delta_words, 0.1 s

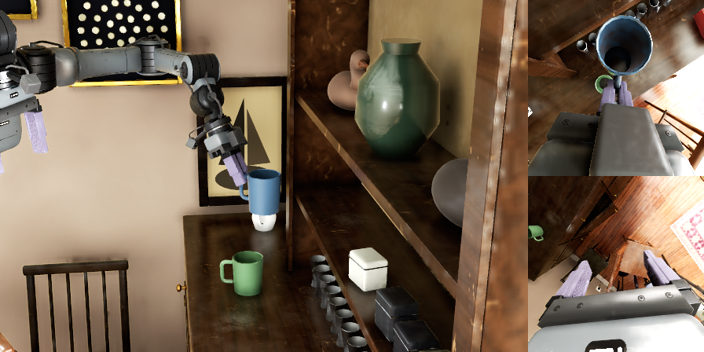R -421 362 1202, 11 99 3, -46 8 -88, 94. L -53 565 1678, 41 87 -28, -56 0 -83, 10. Base. Camera 873, 0 31 95, 100 0 0

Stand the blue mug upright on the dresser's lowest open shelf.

R right 0 L right 17 up 9 near 40 ccw 6 close 9 B500500500
